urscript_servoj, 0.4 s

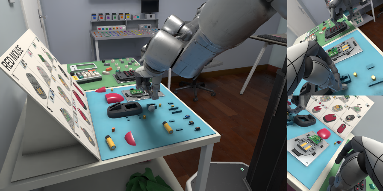R joints 10 53 -55 125 7 -46 47, 476 -174 58, 11 12 -99, 85 50 15, 21, tips 15 25 122, 17 77 124, 7 47 81, -11 43 72. L joints 56 56 -102 116 18 -19 53, 476 85 52, -6 -13 -99, -46 88 -9, 0, tips 18 -43 123, 19 -59 124, 7 -47 75, -11 -44 67. Torso joints 847. Base. Camera 495 720 363, 1 -90 -44, -100 -1 0
servoj([0.1813, 0.9209, -0.9523, 2.1882, 0.1263, -0.8067, 0.8198]) # right
rq_move(204) # right
set_thumb([0.015, 0.025, 0.122]) # right
set_index([0.017, 0.077, 0.124]) # right
set_middle([0.007, 0.047, 0.081]) # right
set_ring([-0.011, 0.043, 0.072]) # right
servoj([0.9743, 0.9698, -1.7745, 2.0250, 0.3060, -0.3362, 0.9317]) # left
rq_move(255) # left
set_thumb([0.018, -0.043, 0.123]) # left
set_index([0.019, -0.059, 0.124]) # left
set_middle([0.007, -0.047, 0.075]) # left
set_ring([-0.011, -0.044, 0.067]) # left
set_torso([0.847])
set_base([0.000, 0.000, 0.0000])

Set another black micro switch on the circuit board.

servoj([0.1806, 0.9215, -0.9520, 2.1893, 0.1262, -0.8062, 0.8200]) # right
rq_move(205) # right
set_thumb([0.016, 0.025, 0.122]) # right
set_ring([-0.012, 0.043, 0.071]) # right
servoj([1.0470, 0.7677, -1.7583, 1.8590, 0.4053, -0.3716, 0.9437]) # left
set_thumb([0.018, -0.047, 0.122]) # left
set_index([0.020, -0.056, 0.122]) # left
set_base([0.000, 0.000, 0.0001])
